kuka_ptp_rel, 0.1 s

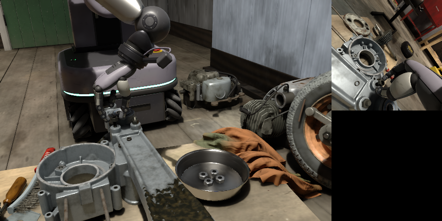R joints 99 8 46 71 96 86 -29, 533 -99 220, 0 0 -100, -5 -100 0, 9, tips 13 24 105, 13 54 106, 6 37 62, -8 34 55. Torso joints 157. Camera 1096 -178 465, -87 30 -39, 34 94 -4

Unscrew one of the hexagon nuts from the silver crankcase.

PTP_REL {A1 -0.17, A2 -0.11, A3 0.12, A4 -0.56, A5 0.43, A6 0.34, A7 0.29}
GRIP(7.1)
SET_thumb({thumb_x -0.3, thumb_y 2.6, thumb_z -0.1})
SET_index({index_x 0.9, index_y -2.7, index_z 0.0})
